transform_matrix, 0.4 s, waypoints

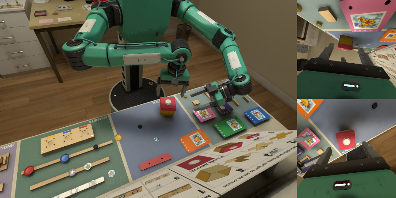R 623 -147 124, 1 -2 -100, -49 -87 2, 98. L 683 -38 74, -41 -71 -57, 87 -49 0, 80. Base. Camera 995 -496 624, -57 36 -74, 49 87 5
right matrix: 0.873 -0.488 0.006 0.623 -0.488 -0.873 -0.022 -0.147 0.016 0.016 -1.000 0.124; gripper: 0.098
left matrix: 0.280 0.870 -0.406 0.683 0.500 -0.493 -0.712 -0.038 -0.820 -0.003 -0.573 0.074; gripper: 0.080
base: 0.000 0.000 0.000

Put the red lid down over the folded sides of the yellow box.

right matrix: 0.873 -0.488 0.003 0.624 -0.488 -0.873 -0.023 -0.147 0.014 0.018 -1.000 0.137; gripper: 0.101
left matrix: 0.281 0.871 -0.404 0.683 0.500 -0.492 -0.713 -0.038 -0.819 -0.002 -0.574 0.074
